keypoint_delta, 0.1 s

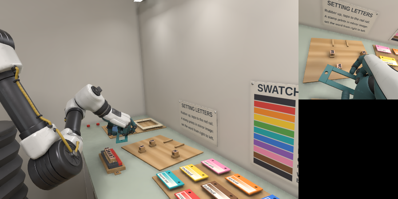R -132 305 892, -5 94 33, 100 3 7, 24, tips 16 20 106, 17 73 107, 7 44 65, -10 42 58, -22 41 53. Base. Camera 409, -1 18 98, 100 7 0

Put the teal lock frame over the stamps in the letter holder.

R469501487488497491456498502t500502499i501496499m500500500r500500500l500500500 B500500500
